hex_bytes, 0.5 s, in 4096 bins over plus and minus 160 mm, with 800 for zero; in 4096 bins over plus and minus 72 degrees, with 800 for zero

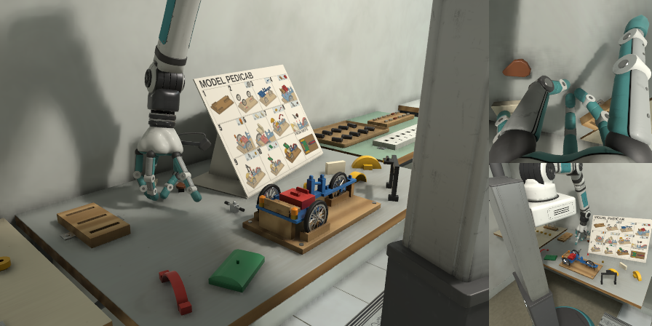R -197 364 884, -9 97 -22, -76 -21 -62, 13, tips 0 -15 147, 107 -34 135, 9 12 147, -9 11 147, -115 -37 127. Base. Camera 388, 0 31 95, 100 0 0

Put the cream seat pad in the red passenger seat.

83B82382B800800800EB080080080080080080080080080080080080083180B831800800800
